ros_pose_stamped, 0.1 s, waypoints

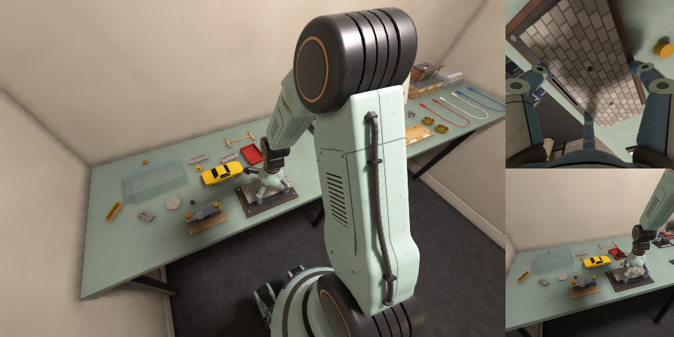R 375 -43 34, 0 0 -100, 49 -87 0, 115, tips 0 -66 147, 59 34 146, -54 29 147. Base. Camera 40 179 697, 55 -25 -80, -41 -91 0
pose: {position: {x: 0.3746, y: -0.0428, z: 0.0335}, orientation: {x: -0.968, y: -0.251, z: 0.000, w: 0.001}}
gripper: {position: 0.1147}
thumb: {thumb_x: 0.0000, thumb_y: -0.0662, thumb_z: 0.1471}
index: {index_x: 0.0592, index_y: 0.0343, index_z: 0.1463}
middle: {middle_x: -0.0544, middle_y: 0.0287, middle_z: 0.1475}
base: {forward: 0.0000, left: 0.0000, turn_left: 0.000}

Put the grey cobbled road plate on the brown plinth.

pose: {position: {x: 0.3747, y: -0.0429, z: 0.0355}, orientation: {x: -0.966, y: -0.258, z: 0.003, w: 0.001}}
gripper: {position: 0.1001}
thumb: {thumb_x: 0.0000, thumb_y: -0.0647, thumb_z: 0.1479}
index: {index_x: 0.0506, index_y: 0.0291, index_z: 0.1481}
middle: {middle_x: -0.0513, middle_y: 0.0296, middle_z: 0.1476}
base: {forward: 0.0001, left: 0.0000, turn_left: 0.000}
